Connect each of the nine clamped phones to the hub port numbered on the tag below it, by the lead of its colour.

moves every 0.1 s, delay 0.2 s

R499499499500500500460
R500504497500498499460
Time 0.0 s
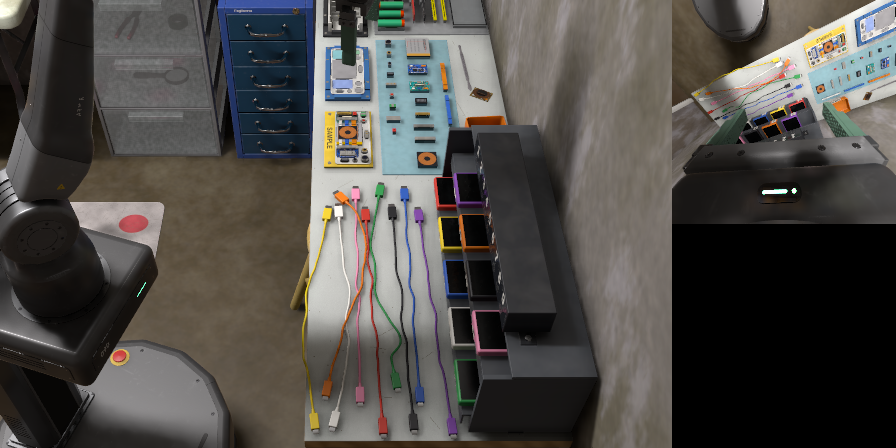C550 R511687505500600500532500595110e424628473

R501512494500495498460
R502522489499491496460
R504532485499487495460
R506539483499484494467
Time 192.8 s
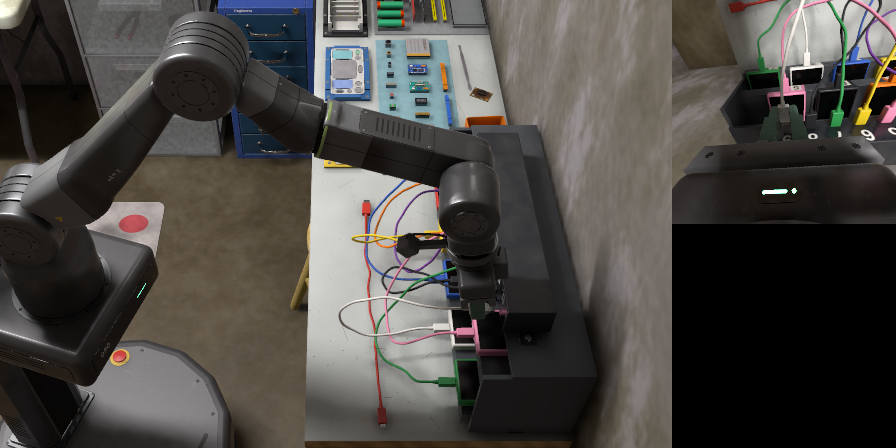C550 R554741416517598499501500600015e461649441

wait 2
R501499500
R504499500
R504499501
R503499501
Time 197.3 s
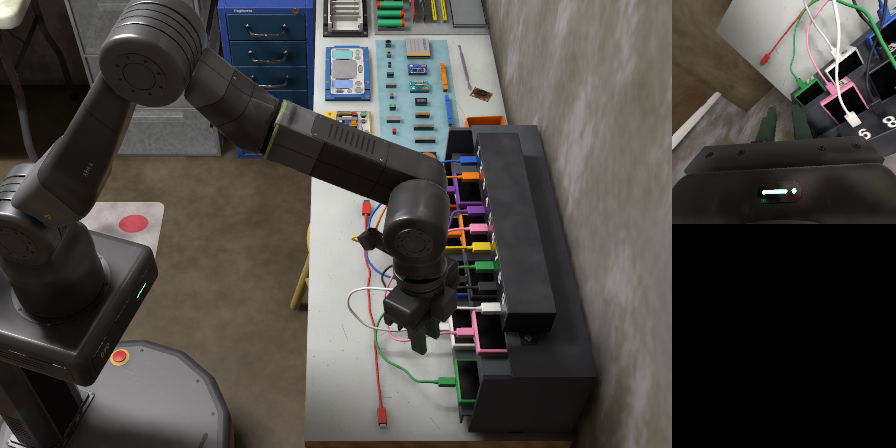C550 R531740398512599489568500574022e449639436

R484530491500518500500
R486531493500518500500
R488532494500519500500
R490533496500519500500
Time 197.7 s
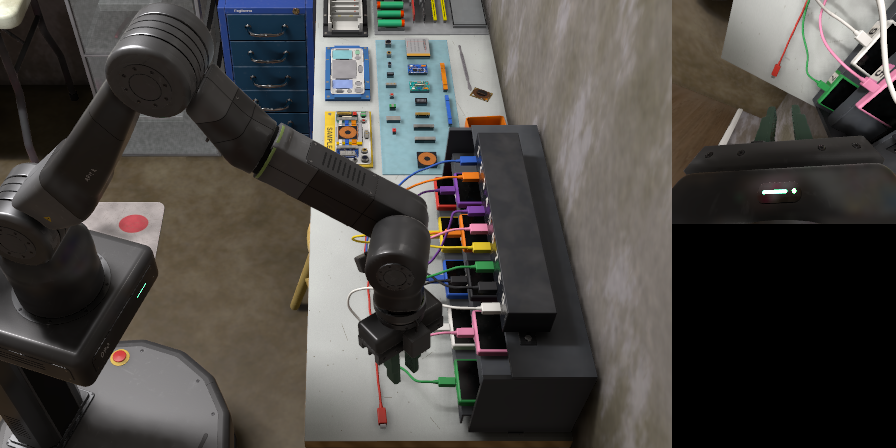C550 R524753394508599487586500552022e452642433

R492532498501518500500
R494530501501517500500
R495528502500516500500
R497523503500513500500
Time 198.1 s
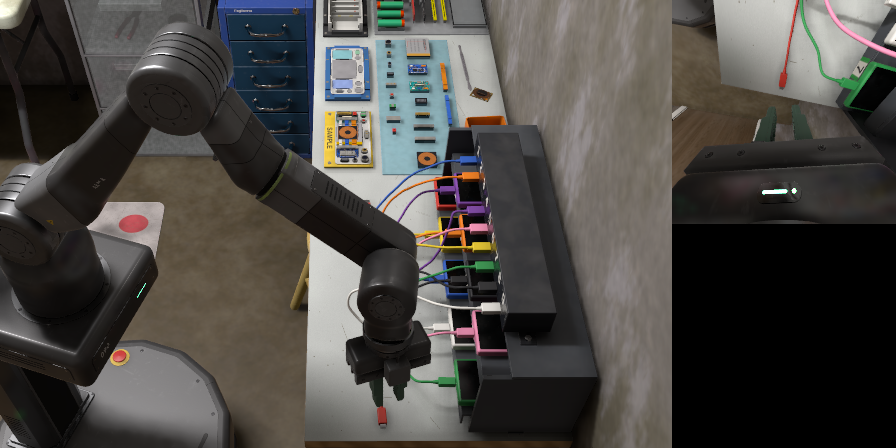C550 R521768392503599486597500525022e459648431

R498517503500510499500
R499512503500506499500
R499507503500503500500
R500504502
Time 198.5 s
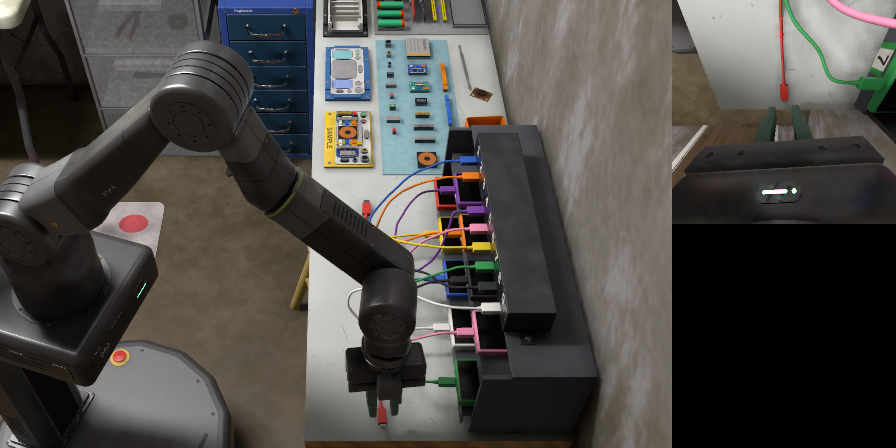C550 R520777393501599486600500507022e463653431

hold
hold
hold
hold
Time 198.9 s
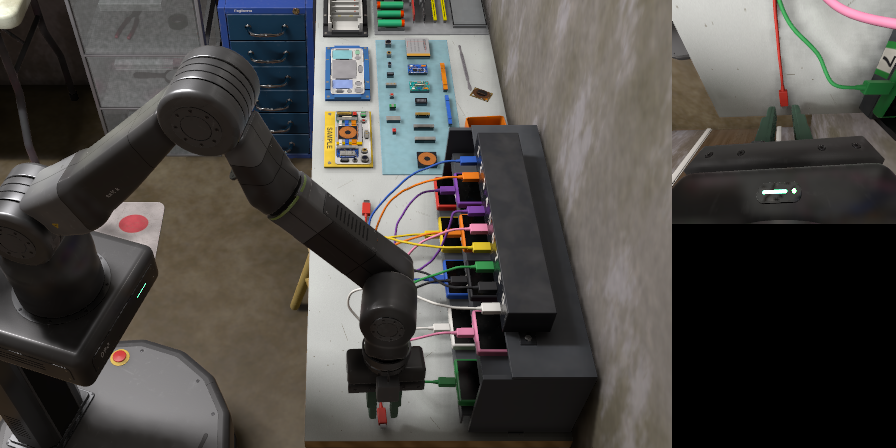C550 R520779394501599486600500506022e464654431

R499500501
hold
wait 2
R499506504
R499513508
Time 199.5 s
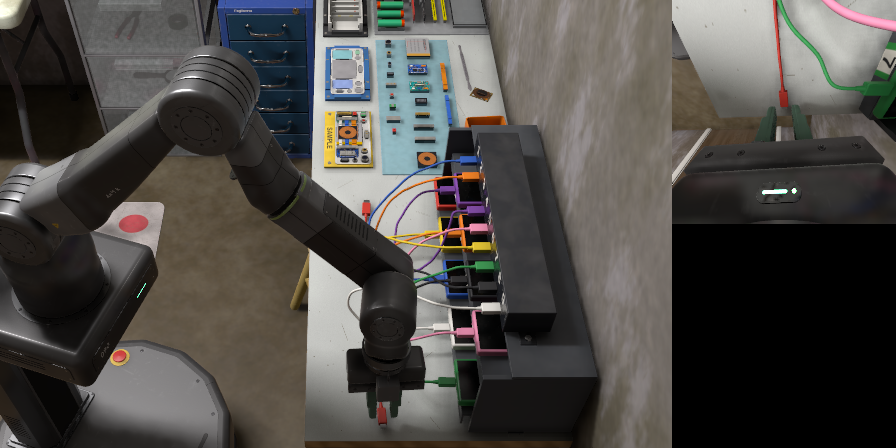C550 R520779394501599486600500506022e464654431

R499516507
R499514502500501500500
R499508500
hold
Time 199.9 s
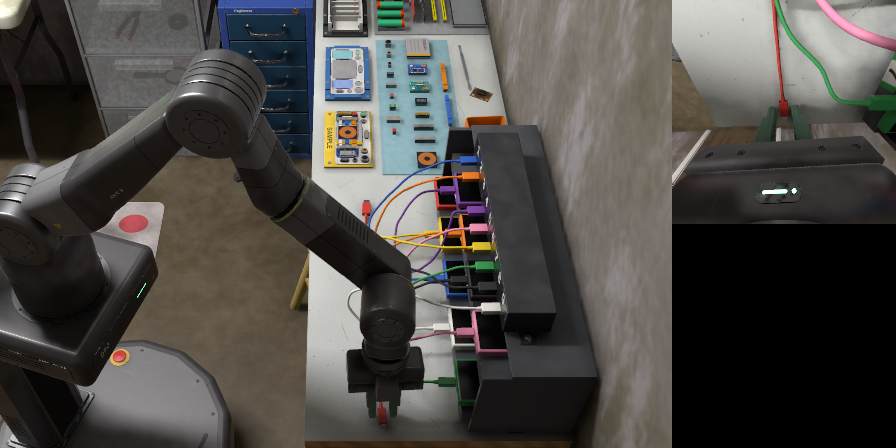C550 R520786396500599486600500505022e467657432

hold
R499499500500500499478
hold
hold
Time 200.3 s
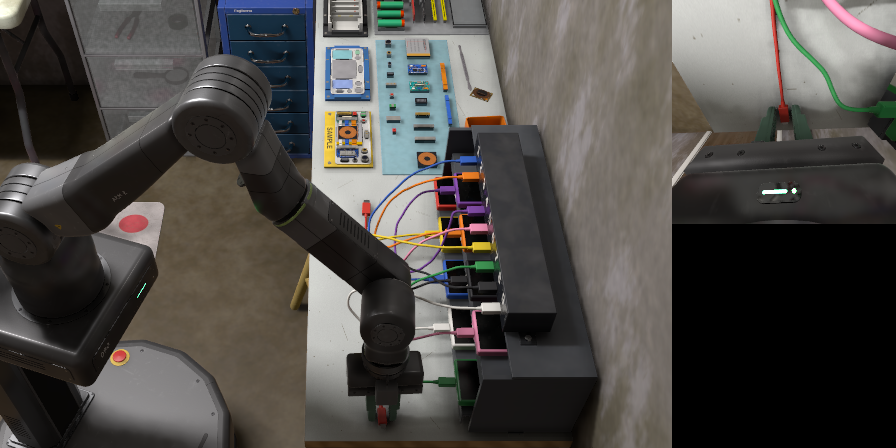C550 R520786396501599486600500505022e467657432

hold
hold
hold
hold
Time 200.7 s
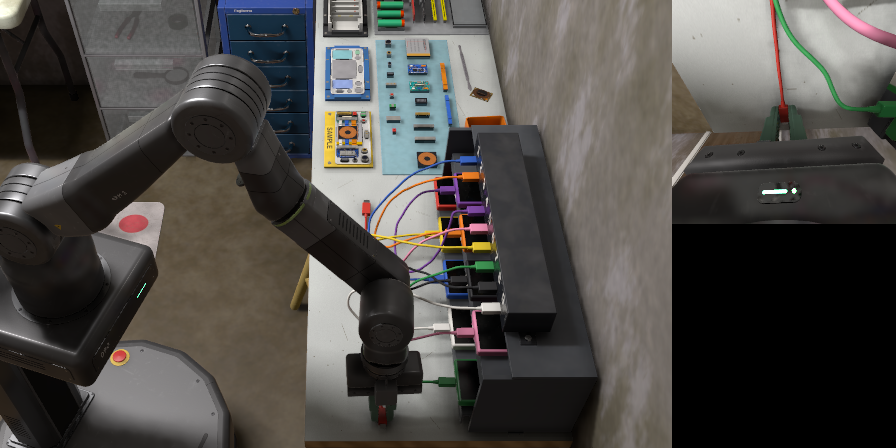C550 R520786396501599486600500505012e467657432

hold
R495491500500499500500
R490481500500497500500
R480471505500493500500
R472465511500489500500
R468462518500486500500
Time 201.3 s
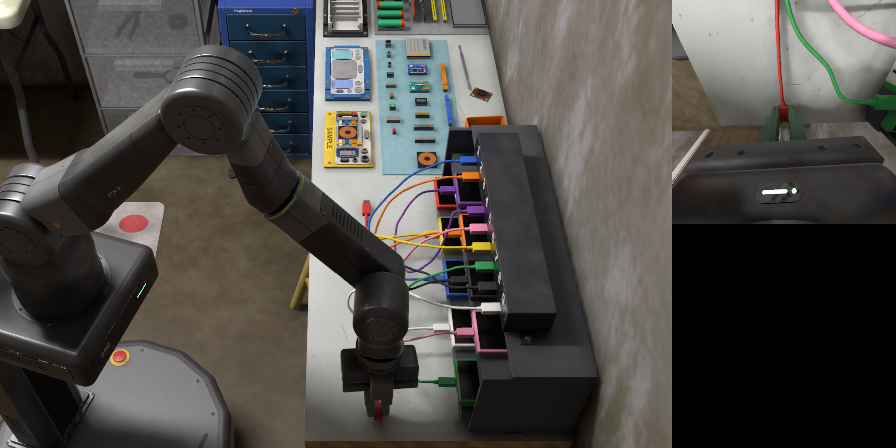C550 R514777398502599486599499513012e461651433

R469462524500485501500
R471463528500485501500
R472464530500486501500
R472465532500486500500
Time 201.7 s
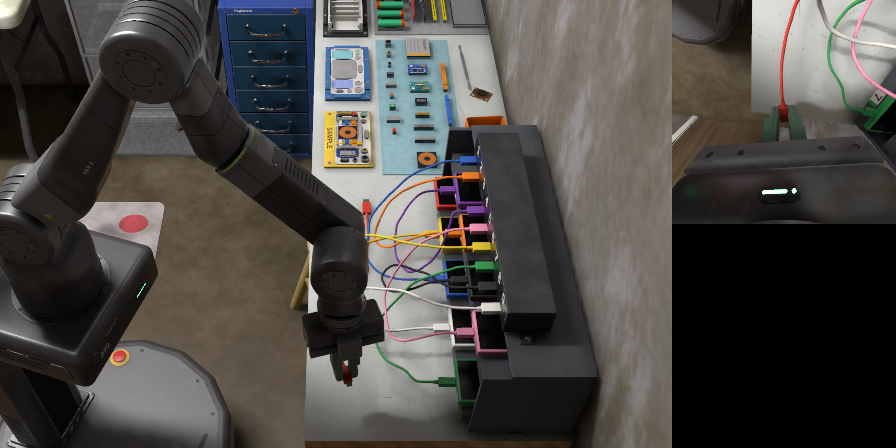C550 R501761408505599487594500535012e444635440

R473465533500485500500
R474465533501485501500
R475465534501485501500
R475466535500485500500
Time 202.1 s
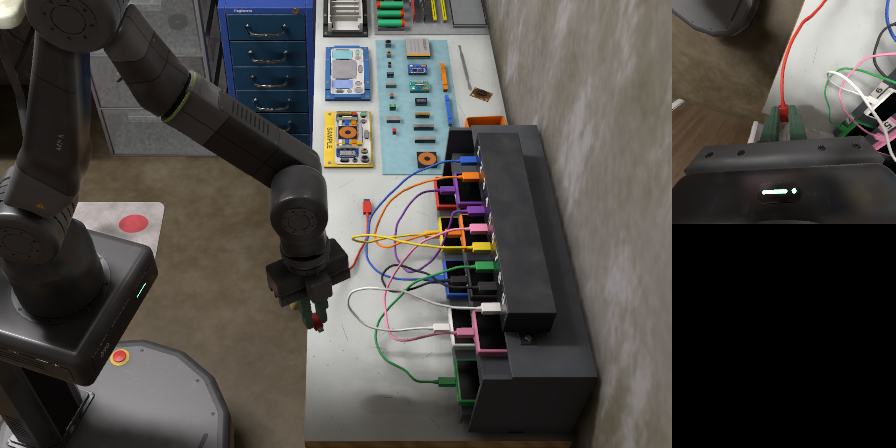C550 R491747421508599488585500552012e424625447

R476467537500486500500
R478468539501486500500
R479470540501485501500
R481473543500485501500
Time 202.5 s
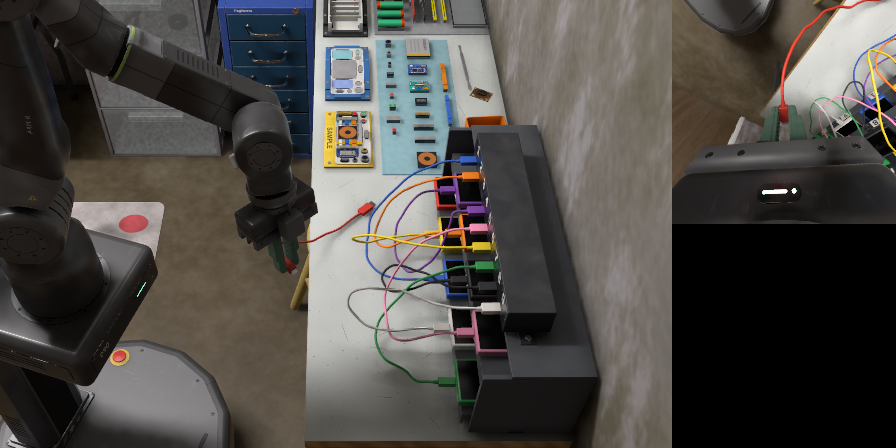C550 R480731440511599490570500572012e402619451

R485477546500485500500
R494487549501485500500
R504499551501485501500
R516513547501485501500
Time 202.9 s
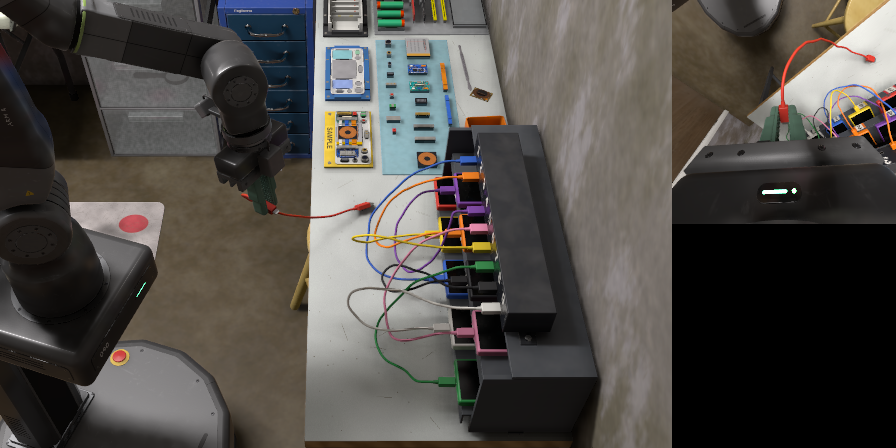C550 R475724457513599492554500584012e390617451

R526523541501485500500
R532530535501485500500
R534532530500486500500
R536533527500486500500
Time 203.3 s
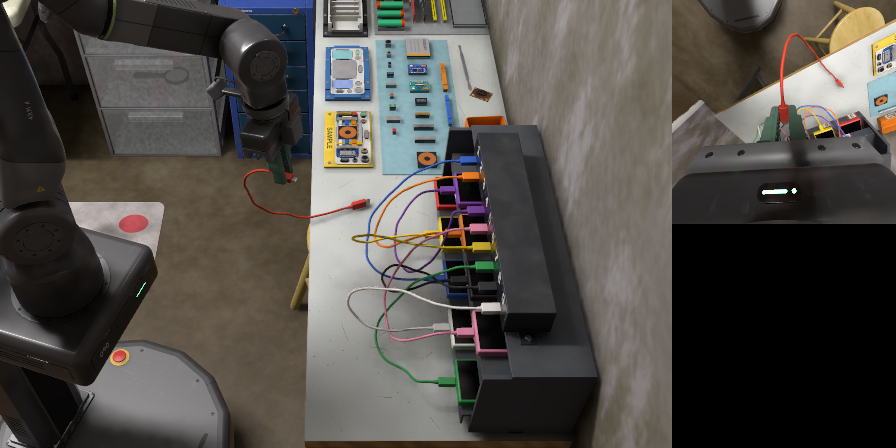C550 R484732475513599495533500594012e404620459

R537534525501485499500
R538534523501485499500
R538533522501486500500
R539532521500489500500
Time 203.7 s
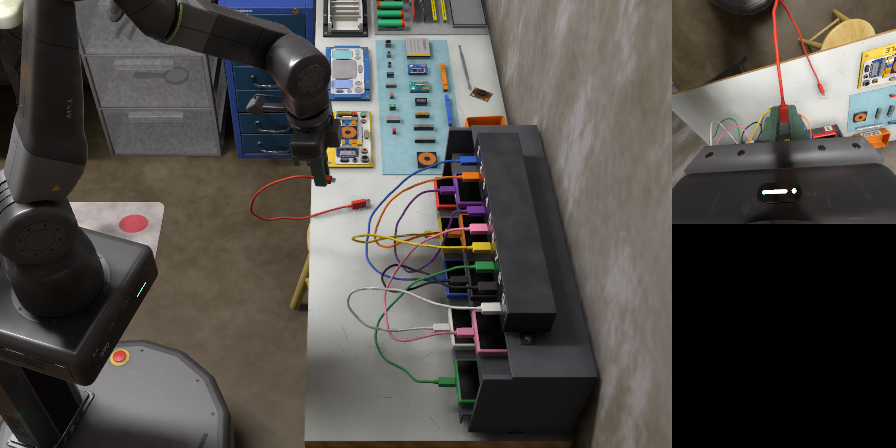C550 R502748488514599499509500600012e425627470

R539531521500493499500
R539530521
R540529520
R540528519
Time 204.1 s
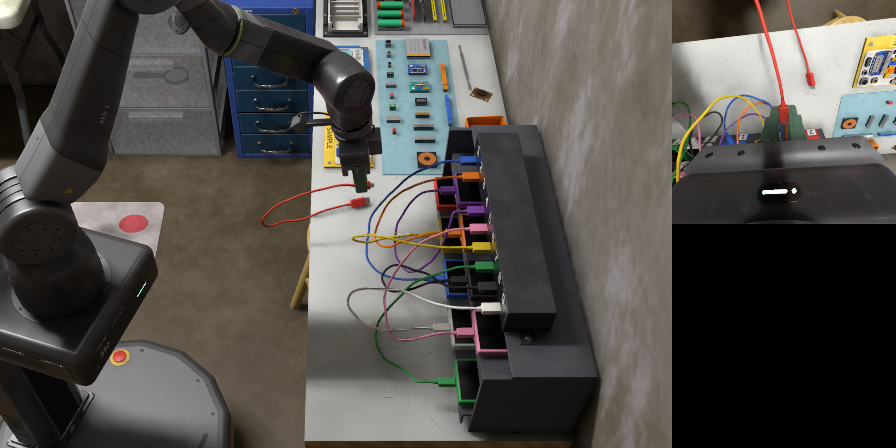C550 R518760496514599500500501600012e443640480

R539525517
R533520513
R525514509
R518508504
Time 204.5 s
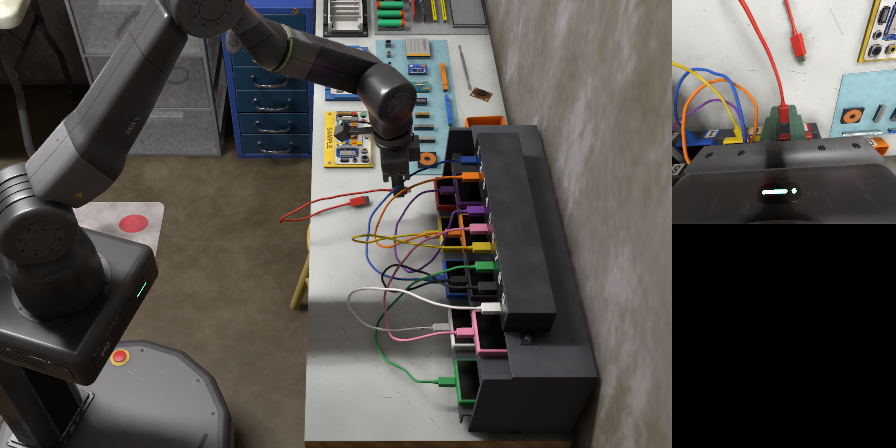C550 R536773504514599500500500600012e457654486

R512504501
R506502500
R502500500
R500499500
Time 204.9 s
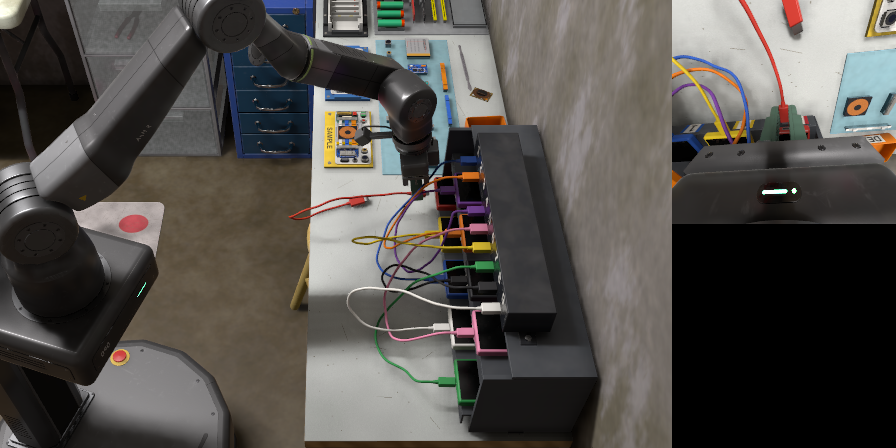C550 R541775505514599500500500600012e461659487

hold
hold
hold
hold
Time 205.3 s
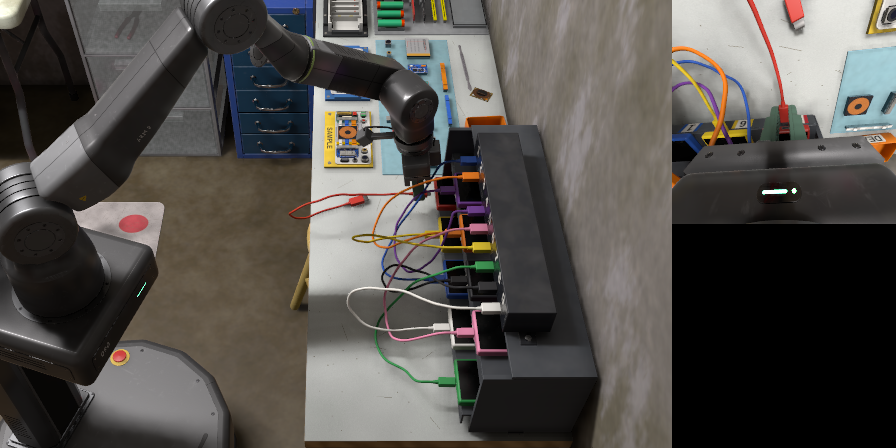C550 R541775505514599500500500600012e462660488

hold
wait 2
R501499499
R503499499
R503499499
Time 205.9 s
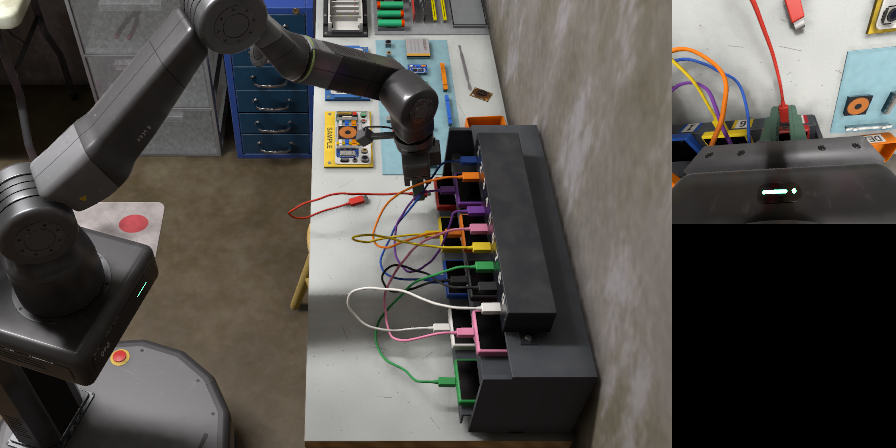C550 R541775505514599500500500600012e462660488

R503498500
R503498500
R504499499
R506499499
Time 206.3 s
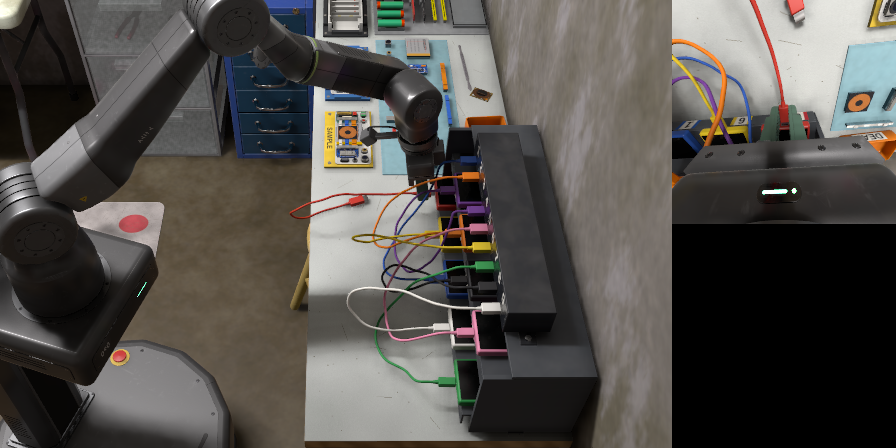C550 R543775505514599500500500600012e463661488

R508499499
R509499500
R510499500
hold
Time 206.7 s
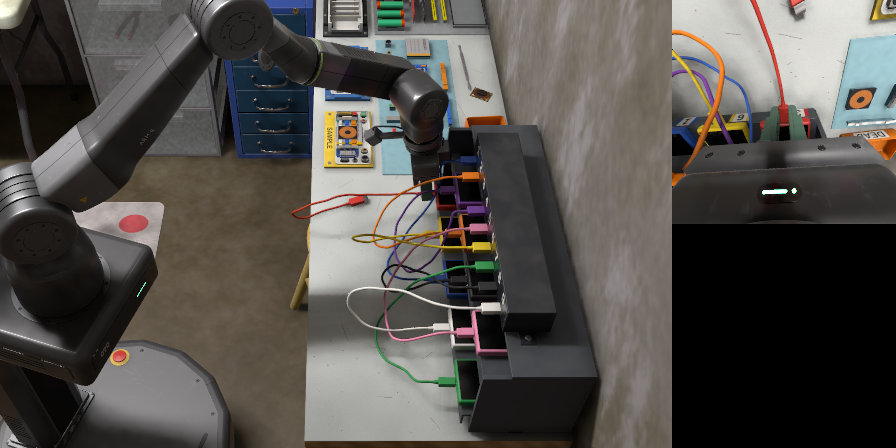C550 R545775505513599499500501600012e464663488

R510499500
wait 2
R506499500
R503499500
R500499500
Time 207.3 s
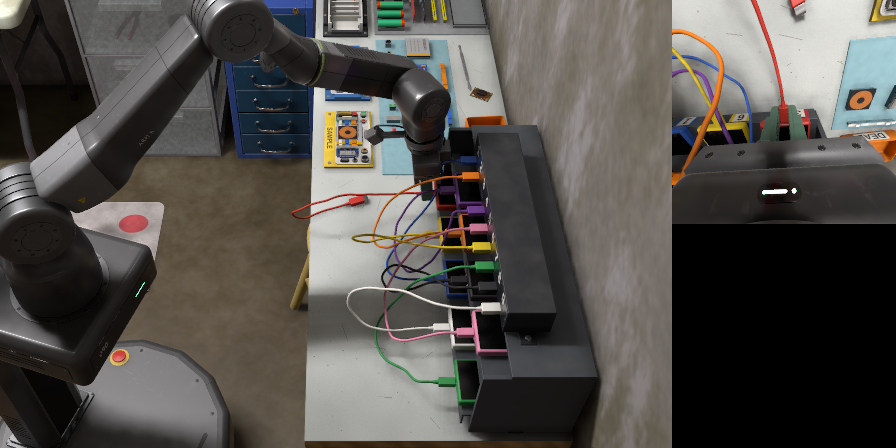C550 R545775505512599499500501600012e464663488

R499499500
R498499499
hold
hold
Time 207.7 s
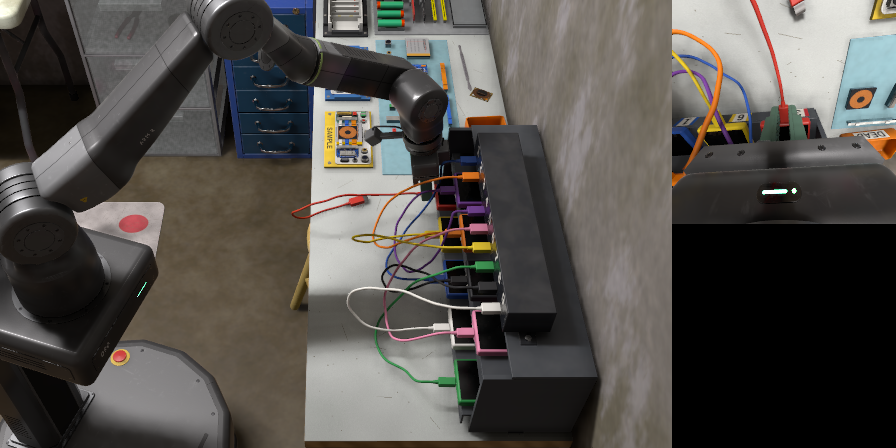C550 R545775505514599500500500600012e464662487

hold
hold
R497499499
hold
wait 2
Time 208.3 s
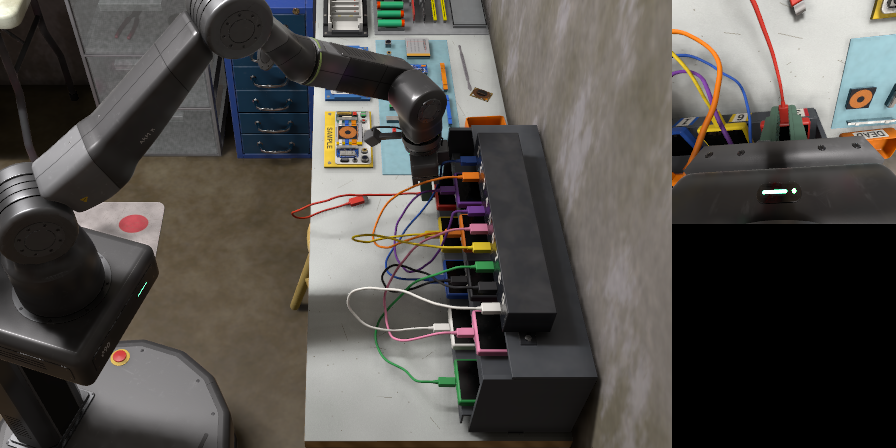C550 R544775505515599500500500600012e463661487

R497499499500500501510
hold
hold
hold
hold
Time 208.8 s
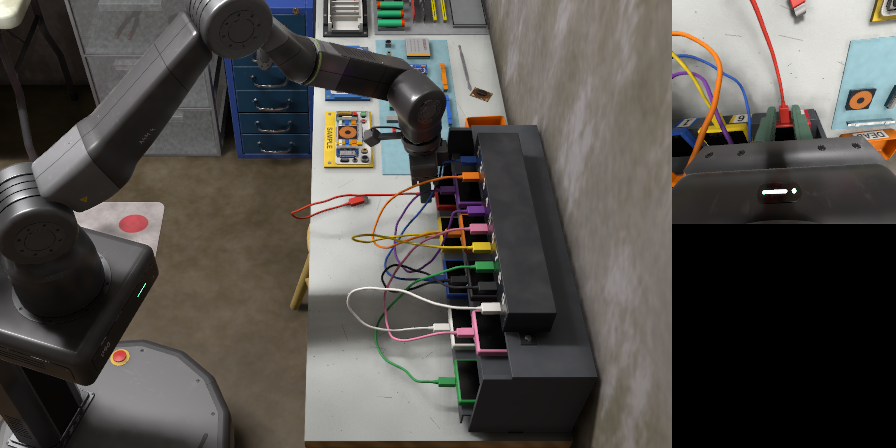C550 R544775504514599500500500600022e463661487

hold
hold
hold
R500499499
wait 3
R496489501500499499500
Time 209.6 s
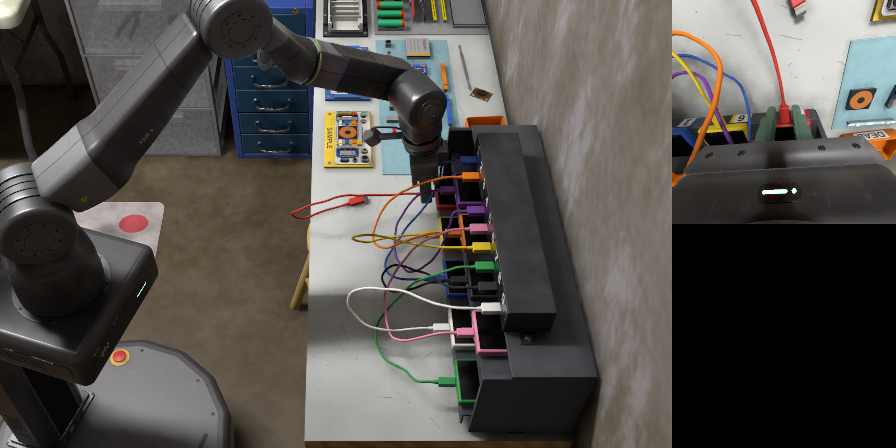C550 R544775504514599500500500600022e463662487

R490480503500497499500
R478472508500493499500
R467472514500489499500
R458485517500487499500
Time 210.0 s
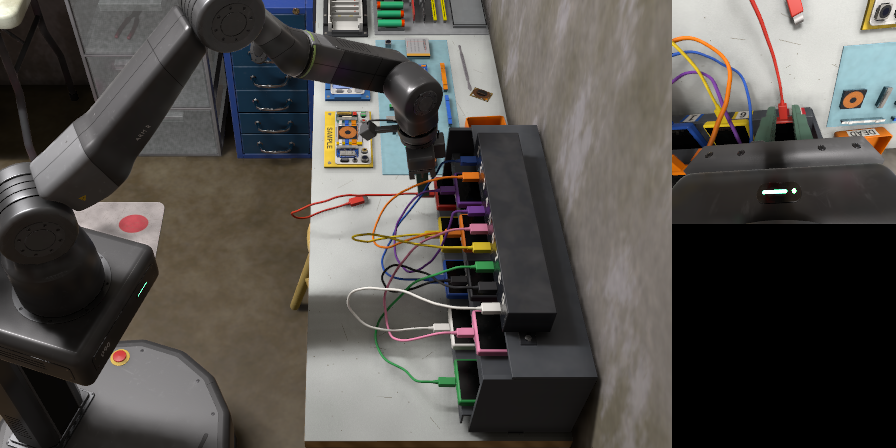C550 R540768506515599501495500600022e458655487

R453503516500487499500
R457517509501488499500
R463524502501489499500
R472525496500490500500
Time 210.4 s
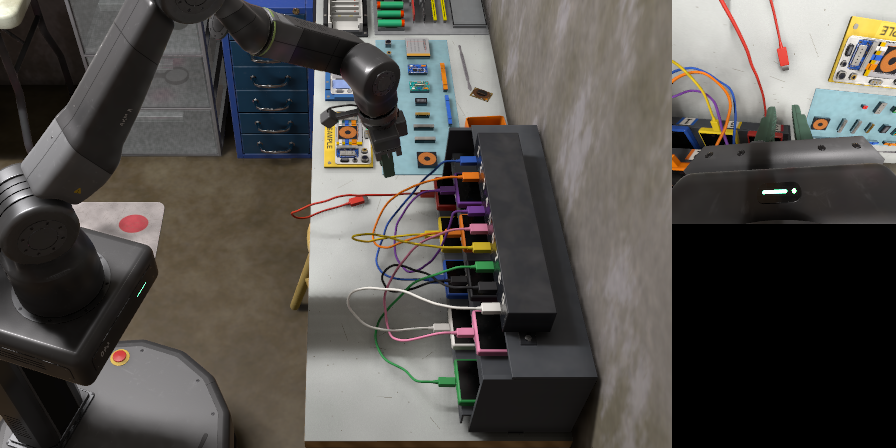C550 R520769513516599504474500597022e447647489

R481521493500492500500
R489516494
R495510496500498500500
R498505498
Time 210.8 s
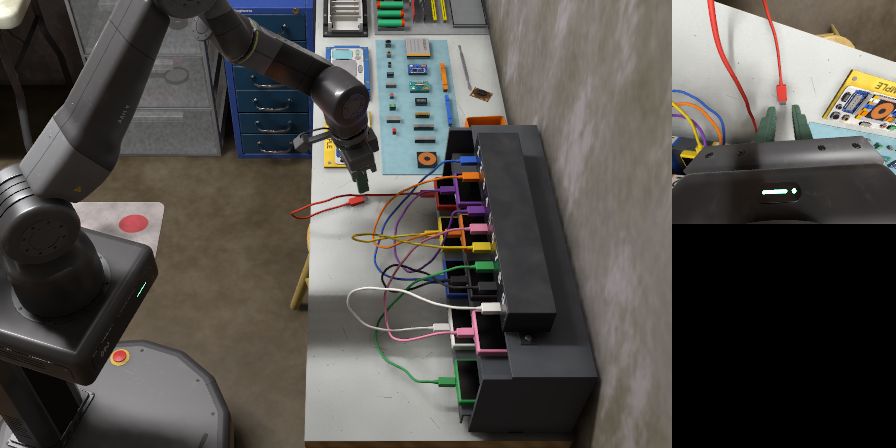C550 R513777511516598506465500594022e447647490

hold
R498500499
hold
hold
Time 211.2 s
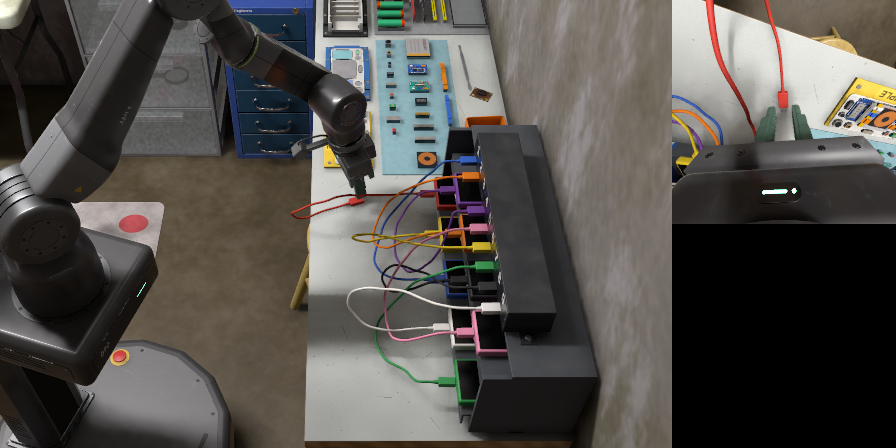C550 R512779511516599506464500593022e448648491

hold
R498507499501502500503
R497515498501504500500
R497517498500503500500
R498514499
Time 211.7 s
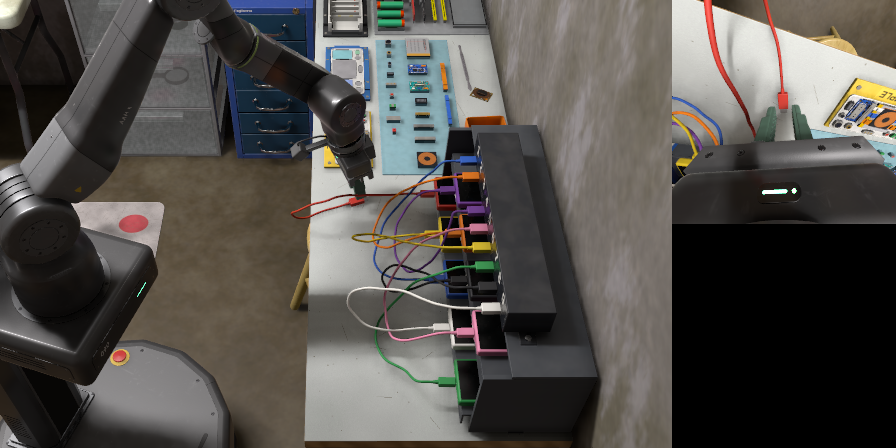C550 R512781510516598506466500594023e449650492

R499508499
hold
hold
R499498500500500500475
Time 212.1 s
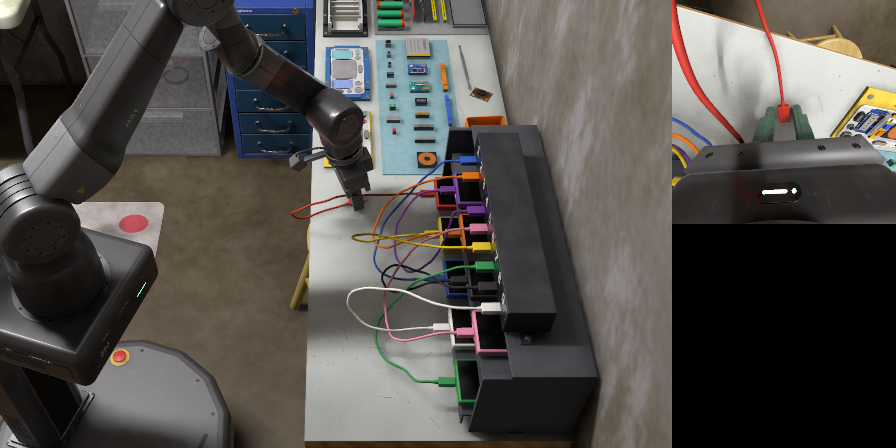C550 R511786510516599506468500595025e451652493

hold
hold
hold
hold
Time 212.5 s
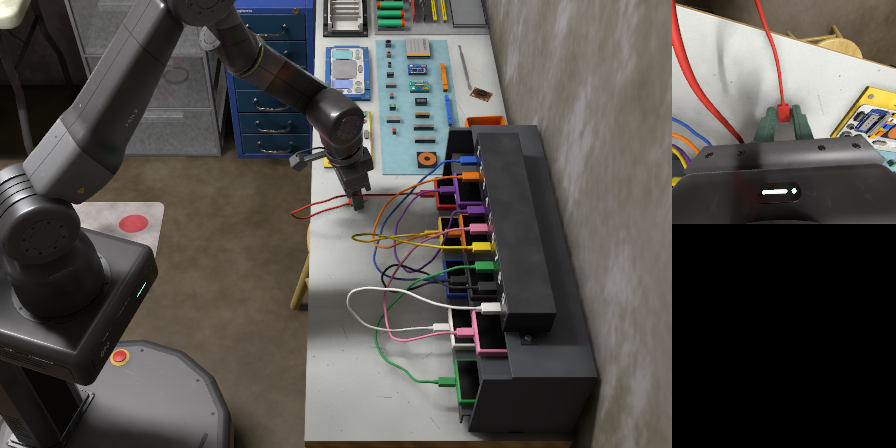C550 R511786510516599506468500595015e451652493

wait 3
R499490499
R499479499500501500500
R500465499500503500500
R501455497500505500500
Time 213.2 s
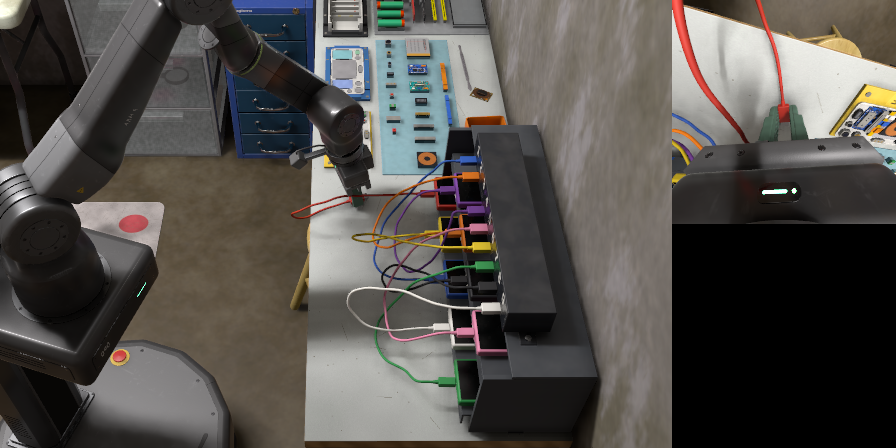C550 R511780510516599505469500595015e449649492

R503449493500506501500
R506448489500505501500
R509450483499505501500
R512453478499506501500
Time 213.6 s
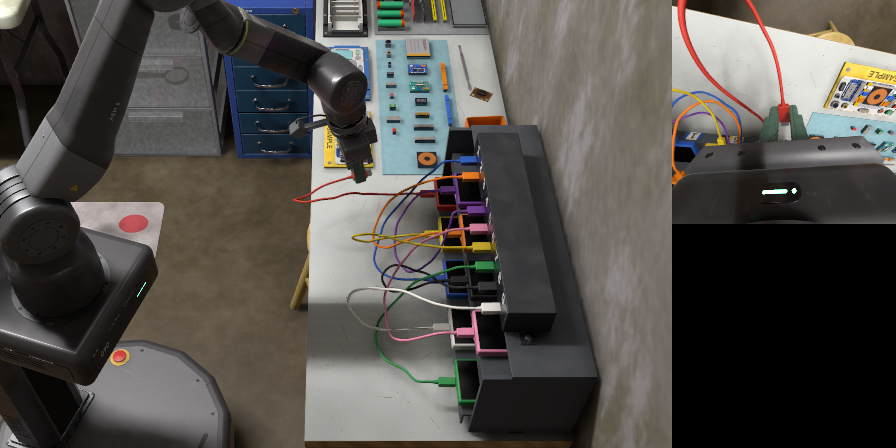C550 R514758507516599504476500597015e440639484

R517458473500506501500
R521463469500506501500
R525469466499506501500
R529475465499506501500
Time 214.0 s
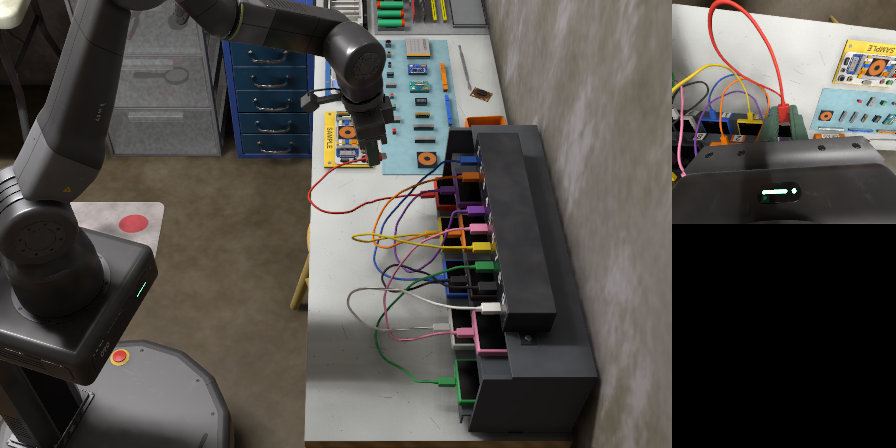C550 R521742496515599503484499599015e437634475

R534484464500505501500
R538492465500505501500
R540500470500506501500
R540507477500505500500
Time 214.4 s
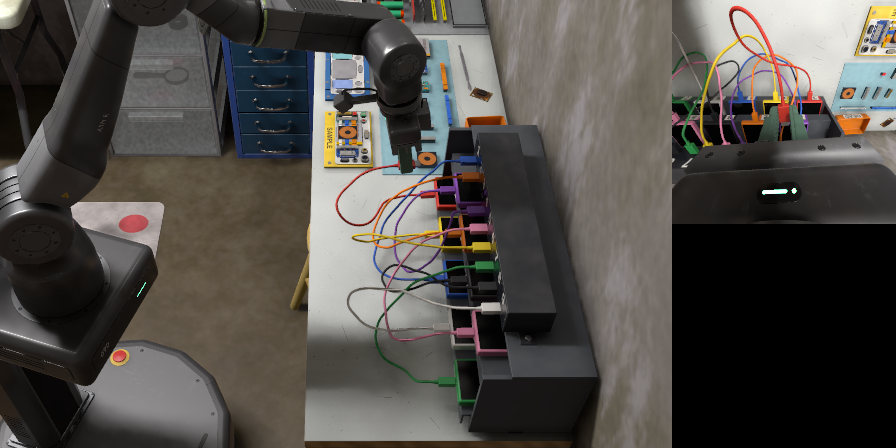C550 R535735481513599501493499600015e445638469

R534510485499504500500
R525510492499503500500
R517508497
R511506498
